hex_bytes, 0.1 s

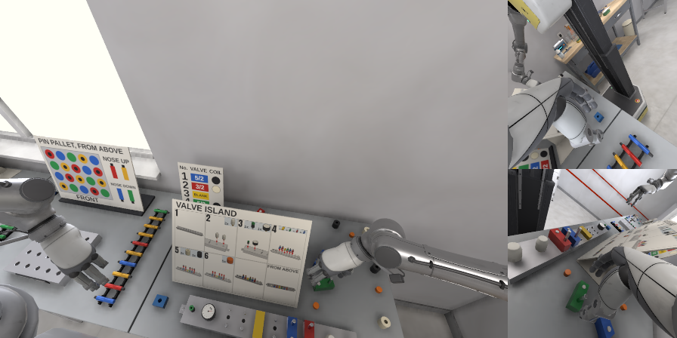R 230 689 238, 0 100 0, -99 0 -11, 74, tips 11 6 134, 26 96 135, 6 96 136, -11 43 71. L -417 565 201, 0 100 0, -85 0 53, 45, tips 14 -20 134, 26 -81 136, 6 -81 135, -11 -44 71. Base. Head 11 43. Camera 768, 0 69 73, 100 0 0

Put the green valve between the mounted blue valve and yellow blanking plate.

801804879800800800498800800800800800800800800800800800800800800800800800800914800800800800800800800800800800800800800800800800800
